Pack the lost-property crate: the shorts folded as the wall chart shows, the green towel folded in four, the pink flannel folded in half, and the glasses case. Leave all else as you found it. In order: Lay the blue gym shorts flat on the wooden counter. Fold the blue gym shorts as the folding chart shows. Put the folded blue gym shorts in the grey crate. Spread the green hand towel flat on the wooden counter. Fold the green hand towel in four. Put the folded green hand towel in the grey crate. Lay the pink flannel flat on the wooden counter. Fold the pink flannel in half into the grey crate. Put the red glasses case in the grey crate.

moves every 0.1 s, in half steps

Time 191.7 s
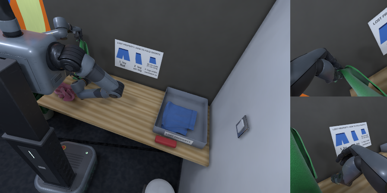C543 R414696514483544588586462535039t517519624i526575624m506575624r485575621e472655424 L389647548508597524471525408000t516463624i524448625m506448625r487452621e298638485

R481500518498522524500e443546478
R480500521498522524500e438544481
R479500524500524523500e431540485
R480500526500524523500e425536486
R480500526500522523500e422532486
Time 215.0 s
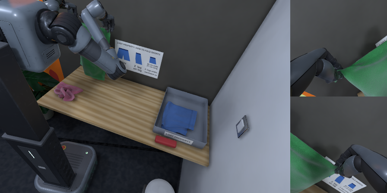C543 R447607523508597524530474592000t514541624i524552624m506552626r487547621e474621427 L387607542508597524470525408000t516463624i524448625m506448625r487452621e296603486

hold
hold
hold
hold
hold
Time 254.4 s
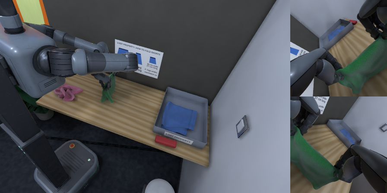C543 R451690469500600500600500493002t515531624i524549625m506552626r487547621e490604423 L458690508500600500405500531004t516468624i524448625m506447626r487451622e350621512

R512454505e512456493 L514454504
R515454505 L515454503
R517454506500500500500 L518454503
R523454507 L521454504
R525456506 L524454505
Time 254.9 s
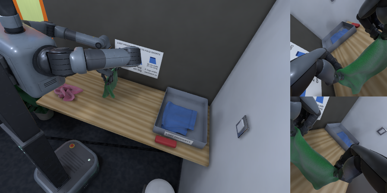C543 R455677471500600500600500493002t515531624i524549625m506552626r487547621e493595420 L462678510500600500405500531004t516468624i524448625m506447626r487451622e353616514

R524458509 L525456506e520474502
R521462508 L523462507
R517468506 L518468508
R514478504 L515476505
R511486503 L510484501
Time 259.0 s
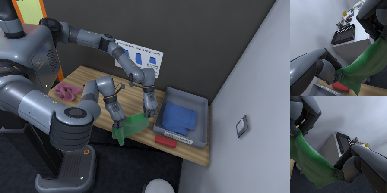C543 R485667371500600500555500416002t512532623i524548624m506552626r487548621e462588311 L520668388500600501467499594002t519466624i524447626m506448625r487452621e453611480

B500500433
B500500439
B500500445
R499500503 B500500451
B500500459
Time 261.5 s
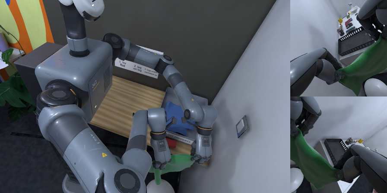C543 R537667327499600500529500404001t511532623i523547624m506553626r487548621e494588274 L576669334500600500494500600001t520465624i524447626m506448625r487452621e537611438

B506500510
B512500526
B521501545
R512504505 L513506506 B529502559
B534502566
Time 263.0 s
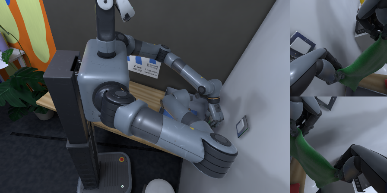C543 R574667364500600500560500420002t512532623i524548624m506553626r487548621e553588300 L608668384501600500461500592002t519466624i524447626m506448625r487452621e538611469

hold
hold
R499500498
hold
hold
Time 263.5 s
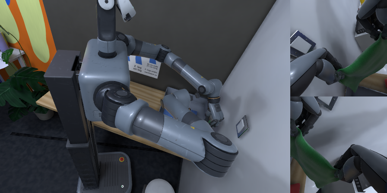C543 R574667364500600500561500420002t512532623i524548624m506553626r487548621e553588300 L609668384500600500461500592002t519466624i524447626m506448625r487452621e538611469

hold
hold
hold
hold
hold
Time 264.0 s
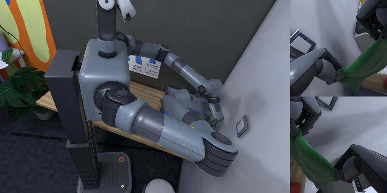C543 R575667365500600500561500420002t512532623i524548624m506553626r487548621e553588300 L609668384500600500461500592002t519466624i524447626m506448625r487452621e538611469

hold
R504498507500498500500 L502498508500498500500
R508498514500496500500 L506498518499496498500
R515498521499492498500 L508498530499492498500
R518498527498490497500 L512496540497490499500
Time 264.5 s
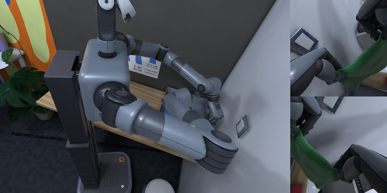C543 R577667368501600499564499423002t512532623i524548624m506553626r487548621e554589302 L610668389501600500457501590002t518466624i524447626m506448625r487452621e537611471

R522496533496488498500 L514496547497488499500
R524496537497486499500 L514498552497486499500
R528496539499486498500 L518498554498486497500
R530498538498486497500 L518496554498486497500
R530498538498486497500 L517498553496486498500
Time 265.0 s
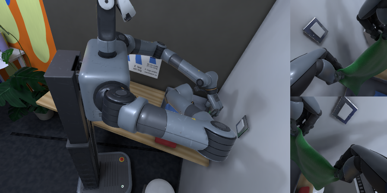C543 R584666378503600497573496432002t513532623i524548624m506553626r487548621e558589310 L615667403503600497446504584002t518466624i524447626m506447626r487452621e533611479

R530500538499486498500 L517498553496486498500
R530498538499486498500e508496533 L517498553497486499500
R531498537498486497500e509494534 L519498552499486498500e487490522
R532498539498486497500 L519500552498486497500
R532498539498486497500 L519498552496486498500
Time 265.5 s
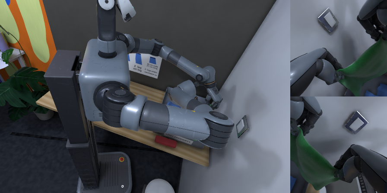C543 R593666388506600495581493442002t513532623i524548624m506553627r487548621e560589319 L620667417506600495436507576002t517465624i524447626m506447626r487451621e529610485

R531502537498486497500 L514502552497486499500
R534500538498486497500 L518498554498486497500
R535502540498486497500 L520502553498484497500
R537502543498484497500 L521502555498484497500
R540504544500484496500e502500536 L522502557497484495500
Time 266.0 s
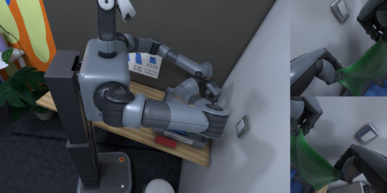C543 R602666398509599493587489452002t513532623i524548624m506553627r487547621e561590328 L625667430509599494427510568002t517465624i524447626m506447626r487451621e525611489

R542506543500484496500 L522506557497484495500
R542506543500484496500 L520508558498484497500
R542508543498484497500 L520508553498484497500
R540510539498484497500 L520510549498484497500
R536512534500484496500 L520512546498486497500
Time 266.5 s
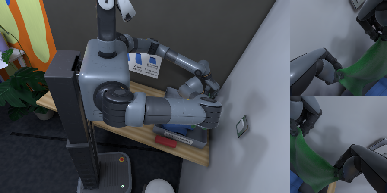C543 R613668410513599493593486466002t514532624i524549624m506553627r487547621e561592339 L631670445513599493418515556002t516465624i524447626m506446626r487451622e523613491

R533514529500484496500 L519512540498486497500
R530516527500486496500e497510527 L517514532500484496500
R529524522500488496500e497512530 L516522528500488496500
R528532520500492496500 L516532523498492497500
R525546518500494496500 L516544523498492497500
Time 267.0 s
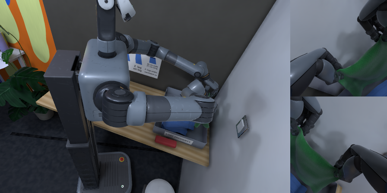C543 R623675417517598493596482477002t514532624i524549624m506553627r487547621e560597346 L636676454517598493413519545002t516465624i524447626m506446626r487451622e523615490

R523554515500494496500 L516554519500492496500
R517558509500494496500 L512558512500494496500
R509554504500494496500 L506556506500496496500
R503550501 L501550502
R500542500499498498500 L500540500499498498500
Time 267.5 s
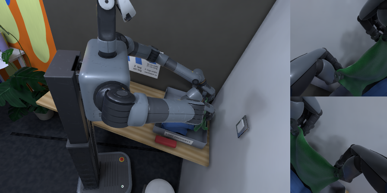C543 R626690419520598493596479481002t514533624i524549624m506553627r487547621e557608352 L639691457521598493412521542002t516465624i524447626m506446626r487450622e524622484

R497532499e492518514 L500530500499498498500e505508488
R498522501501500497500e494510510 L500522500e503504494
R500512500501500497500 L500512500e502502496
hold
R499498498
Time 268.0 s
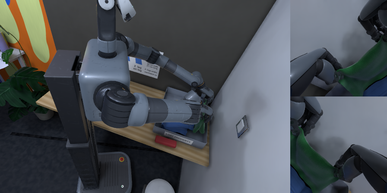C543 R626694420522597493596478482002t514533624i524549624m506553627r487547621e555611354 L639695457521598493412522541002t516465624i524447626m506446626r487450622e525624482

hold
hold
hold
L500498500
L502498499
hold
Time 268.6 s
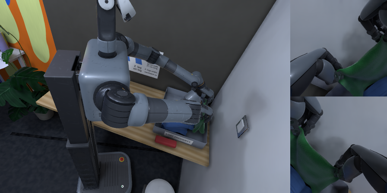C543 R626694419522597493596478482002t514533624i524549624m506553627r487547621e555611354 L639695457521598493412522541002t516465624i524447626m506446626r487450622e525624482

L499498498
hold
hold
hold
hold
R496500500 L497500502499500498500
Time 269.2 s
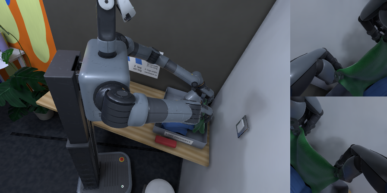C543 R626694419522597493596478482002t514533624i524549624m506553627r487547621e555611354 L639695457521597493412522541002t516465624i524447626m506446626r487450622e525624482

R492502502 L492502502
R486504504 L484504505
R480506505499500498500 L480506505
R475508505 L476508507499502498500
R474510506 L476510510
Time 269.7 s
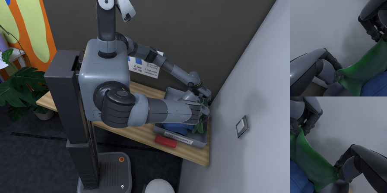C543 R622695420522597493595477481002t514533624i524549625m506553627r487547621e555611354 L634696458522597493412523542002t516465624i524447626m506446626r487450622e521625486

R475510508 L475512508
R476510507497500499500 L476512507499500498500
R476512507 L476512507
R476512507 L475512508
R476514507 L476514507
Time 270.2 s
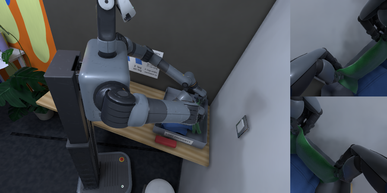C543 R616698422523597492595476482002t514533624i524549625m506553627r487547621e554613355 L628699460523597492412524542002t516465624i524447626m506446626r487450622e515627490

R476516507499498498500 L478516506499500498500
R475516505 L478516506
R478516506e495506508 L477520509
R480518505e494506510 L480518505
R481518507 L480520505
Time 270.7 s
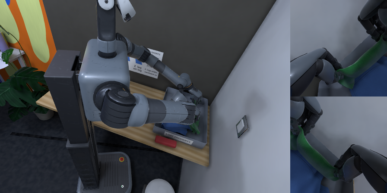C543 R609704424523597492595475482002t514533624i524549625m506553627r487547621e553616357 L621705462524597492413525542002t516465624i524447626m506446626r487450622e510629493

R478520506 L481520507
R478520506501500497500 L479522508
R480520505 L479520508499500498500
R478520506 L478520506
R478520506 L480520505
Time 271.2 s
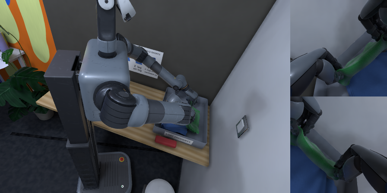C543 R603709426524597492595474482002t514533624i524549625m506553627r487547621e550620359 L616710464524597491413526542002t516465624i524447626m506446626r487450622e506631494

R480520505 L480520505
R480520505 L481520507
R478518506499500498500 L481518507501500497500
R478518506 L478520506
R478518506 L477520504
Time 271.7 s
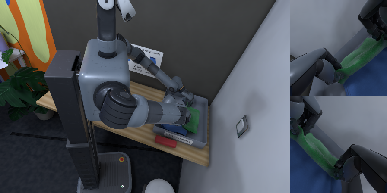C543 R598715428525596492595474482002t514533624i524549625m506553627r487547621e547624362 L610716465525596491413527542002t516465624i524447626m506446626r487450622e501634495

R480518505e484526500 L478520506
R480520505499500498500e480534498 L480518505499500498500
R481518504e481530500 L481518504
R483514503e486522499 L483514503
R488510503e487518498 L488510503
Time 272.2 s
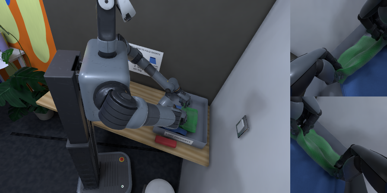C543 R593719429526596491595473482002t514533624i524549625m506553627r487547621e542631362 L605720467526596491413527542002t516465624i524447626m506446626r487450622e498636495

R489508502e489516497 L492508502
hold
hold
R500500500
hold
R498500501
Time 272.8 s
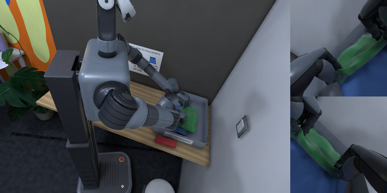C543 R592720429526596491595473482002t514533624i524549625m506553627r487547621e541633361 L605721467526596491413527542002t516465624i524447626m506446626r487450622e497636495

R497504502 L496502500
R494506501e492512498 L494506501
R494508501e489516497 L494508501
R495508499e489516497 L494508501
R494508501e488514500 L494508501500498500500
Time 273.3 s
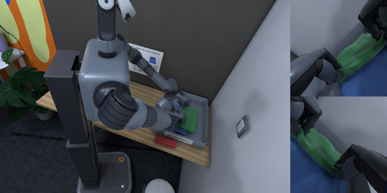C543 R591721430526596491595473482002t514533624i524549625m506553627r487547621e539636361 L603722467526596491413528542002t516465624i524447626m506446626r487450622e497636495

R494508501e488514500 L494508501
R494508501e488514500 L494508501
R492508502e488512500 L494506501
R492508502 L494508501
R494508501 L494508501
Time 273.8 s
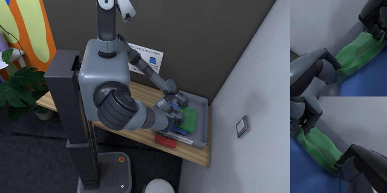C543 R589724430526596491595473482002t514533624i524549625m506553627r487547621e536639362 L602725467526596491413528541002t516465624i524447626m506446626r487450622e495638495

R494510501 L494508501
R494508501 L493508504
hold
R498502501 L498502501
hold
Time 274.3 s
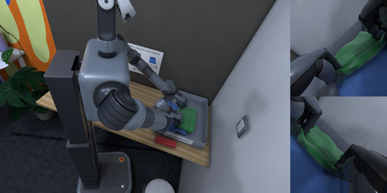C543 R589725430526596491594473482002t514533624i524549625m506553627r487547621e534640363 L601726468526596491413528541002t516465624i524447626m506446626r487450622e495638495

L500500500
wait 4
Rt506532487i499485493m500491494r500506501 Lt505469486i499518492m500509494r500497500
Rt504509496i501505499m500507497r499514501 Lt502493496i500498498m500493498r499485501
Rt503490500i502521500m500521500r498523501 Lt501512500i502483500m500485499r498476501
Rt503485500i502521500m500515498r498517500 Lt501517500i502480499m500482499r498483499
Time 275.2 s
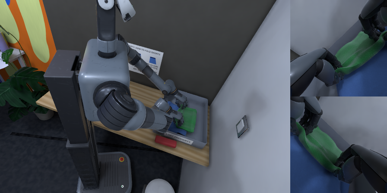C543 R588725431526596491595473482010t516533622i524558625m506562625r486561622e534640363 L601726468526596491413527541011t516466623i525441625m506438625r486436623e495638495

Rt502483501i502521499m500515499r499508499 Lt501518500i502481498m500485499
Rt500492501i501509500m500505499r499506499 Lt500508500i501492499m500493499r500497498
Rt500498500i500502500m500502500 Lt500501500i500499500m500499500
Rt500501500
Ri500498500 Lr500499500
hold
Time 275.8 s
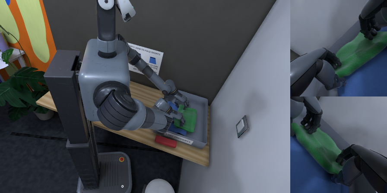C543 R588725431526596491595473482039t517519624i526574625m506574624r485574621e534640363 L601726468526596491413528541038t517481623i526426625m506426625r485426621e495638495

hold
R500490500 L500492500
R497480499 L498482501
R496470500e515496482 L494470501
R494460501 L493458500
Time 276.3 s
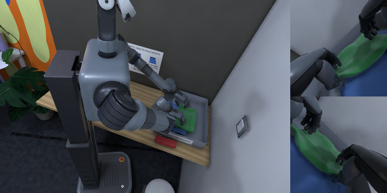C543 R588722431526596491595473482038t517519624i526574625m506574624r485574621e537639360 L600722468526596491413528541038t517480623i526426625m506426625r485426621e493638496

R492450502 L490450503
R492446502 L490446503
R489444502 L489446504
R488444503 L489444504
R485444502e521480485 L485444506
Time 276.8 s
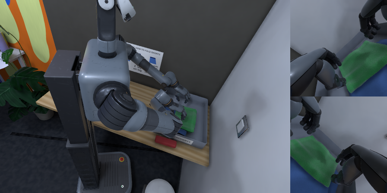C543 R585706431526596491595473482038t517519624i526574625m506574624r485574621e542636355 L597707469526596491413528541038t517480623i526426625m506426625r485426621e486633502

R484446500e521478488 L486444508
R481446500 L485444509
R479446501500500500500 L483446510500500500500
R481450500 L484452512
R483458499 L486460511
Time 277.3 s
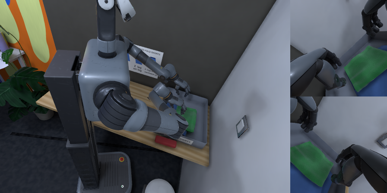C543 R580691431526596492595473482038t517519624i526574625m506574624r485574621e547631351 L593693472526596491413527541038t517480623i526426625m506426625r485426621e480624508

R487470498 L491468508
R492480498 L493478504
R495490499 L497488502
hold
R500500500
hold
B500500499
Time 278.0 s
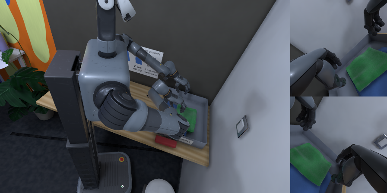C543 R578688431526596491595473482038t517519624i526574625m506574624r485574621e548630350 L592688473526596491413527541038t517480623i526426625m506426625r485426621e478620510

B496500498
L500500500 B488500494
B479500491
B471500490
B464500490
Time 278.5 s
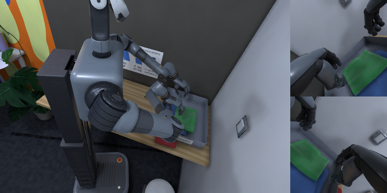C543 R573688425525596490594473478038t517519624i526574625m506574624r485574621e538630345 L589689466525596490415527545038t517480623i526426625m506426625r485426621e476619508

B457500486
B450500482
B444500477
B439500473
R496498498 L496496498 B435500469
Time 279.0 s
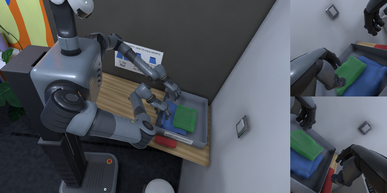C543 R548688412525596488591473470038t517519624i526574625m506574624r485574621e506631336 L567689452524596488419527552038t517480623i526426625m506426625r485426621e459619504

B432501467
B431501464
L500500500 B430501463
B430501464
R500500500 B431501463
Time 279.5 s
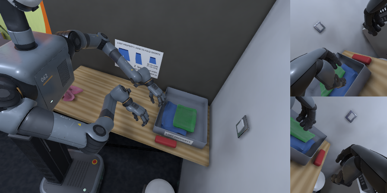C543 R513688398523596485587473458038t517519624i526574625m506574624r485574621e462631328 L537689435523596485427527562038t517480623i526426625m506426625r485426621e437620500

B433501463
B436501464
B440501467
B446501470
B452501473
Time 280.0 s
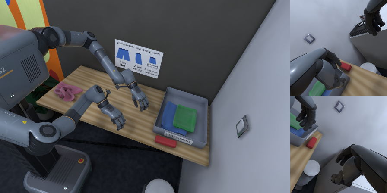C543 R480688388521596482581472448038t517519624i526574625m506574624r485574621e422631325 L509688422521596482435527571038t517480623i526426625m506426625r485426621e418620499

B458501477
B465500482
R503500501 L501502502 B474500487
B482500490
B491500493
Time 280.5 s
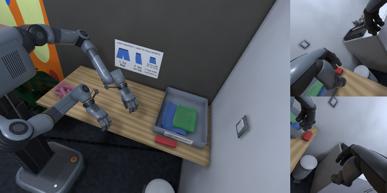C543 R464687386520596481577472443038t517519624i526574625m506574624r485574621e401631326 L494688418520596481439528575038t517480623i526426625m506426625r485426621e408620500

B497500500
B500500510
B499500523
R498500504 B498500536
R495498508 L497498506 B497500547
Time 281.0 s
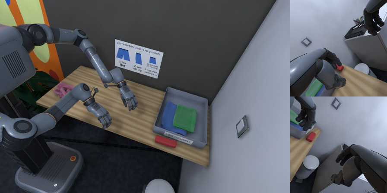C543 R463688390520596482579473446038t517519624i526574625m506574624r485574621e403631330 L493689423520596482437527573038t517480623i526426625m506426625r485426621e401620504

L497498506499498498500 B497500556
B497500563
L500500500 B496500569
R502500499 L500500500 B496500574
B496500578
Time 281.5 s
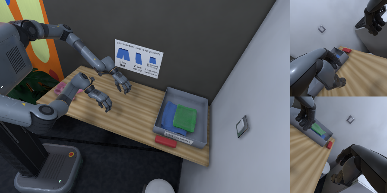C543 R458688423524596487590473467038t517519624i526574625m506574624r485574621e415631349 L479689463525596488420528554038t517480623i526426625m506426625r485426621e372620517

R497498502 B496500580
B495500580
B495500578
B496500574
B497500568
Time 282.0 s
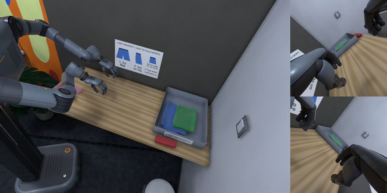C543 R444688455527596494596473492038t517519624i526574625m506574624r485574621e423631374 L454689499527596494409528531038t517480623i526426625m506426625r485426621e333620522

B497500561
B497500552
B497500542
R501500497 L501498497 B498500531
R502500496 L502498496 B499500520
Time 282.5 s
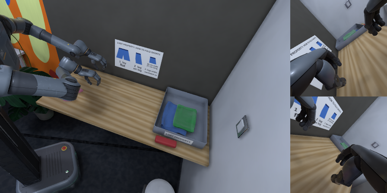C543 R428688477528596500595472512038t517519624i526574625m506574624r485574621e424631391 L428688521528596500405528511038t517480623i526426625m506426625r485426621e308620520

B499500508
L505502497
hold
hold
hold
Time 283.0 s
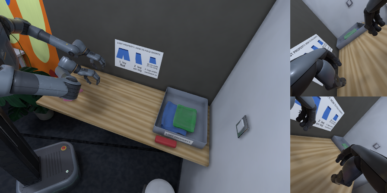C543 R427688478528596500595473514038t517519624i526574625m506574624r485574621e424631392 L426689522528596501404528510038t517480623i526426625m506426625r485426621e306621520

hold
R491500496499498503500t499497500i500504500m500503500r500504500 L490500494499502503500t500502500i500498500m500498500r500498500
R479500492500496504500 L480500486500504504500
R467502487499494505500 L468502477500506507500
R455506483498492508500t500499500 L458504472498508508500
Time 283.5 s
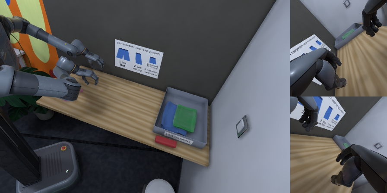C543 R423688476525597501596475516044t517517624i526577625m506577625r485578621e424632390 L423689519525597500404525513041t517482623i526424625m506424625r485424621e304618520

R447510480499492510500 L449508469497510511500
R442512481500490512500e498510489 L446512467498512513500
R443516482498488513500e499508491 L447516466499514514500
R447520485498488513500e495512491 L451520468499514514500
R451522487498490513500e493514492 L455522471498512513500
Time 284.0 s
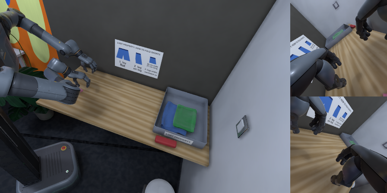C543 R407692472514599501595486526044t517516624i526578625m506577625r485578621e423635387 L408692511514599496404514523042t517482623i526424625m506424625r485424621e300607522

R453524491498490513500 L456524473496512514500
R455526494496488514500 L458526476497514515500
R458526499498488513500 L461528481499514514500
R464528502498490513500 L465530484498512513500
R466530506499490510500 L469532483497508511500
